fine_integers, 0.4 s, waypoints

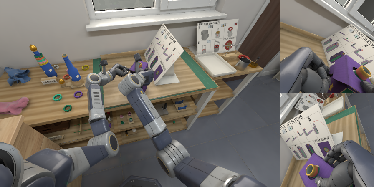R 649 69 963, 84 39 -38, 31 -91 -26, 41, tips 20 18 125, 21 73 125, 4 74 125, -12 73 122, -27 75 109. L 686 145 919, 32 -88 -35, -94 -34 0, 0, tips 21 -44 80, 17 -50 125, 6 -44 74, -10 -40 66, -22 -39 60. Base. Head 7 49. Camera 111 11 1393, 65 8 -76, 13 -99 0
64935,6903,96320,-23199,-1727,-14578,4063,1989,1826,12501,2057,7342,12533,414,7435,12504,-1235,7348,12202,-2717,7531,10942,68560,14513,91898,17611,-12309,12284,0,2145,-4389,8027,1687,-4982,12497,594,-4354,7445,-1002,-3999,6621,-2242,-3907,5963,0,0,0,1262,8557

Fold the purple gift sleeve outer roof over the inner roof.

65037,6974,96075,-23260,-1766,-14561,4007,1495,1853,12382,2058,7202,12465,420,7346,12488,-1232,7355,12199,-2711,7550,10942,68638,14441,93012,15761,-11054,13721,20,2149,-4381,7996,1693,-4667,12440,596,-4353,7435,-980,-3957,6656,-2244,-3907,5954,-1,-1,0,1265,8557
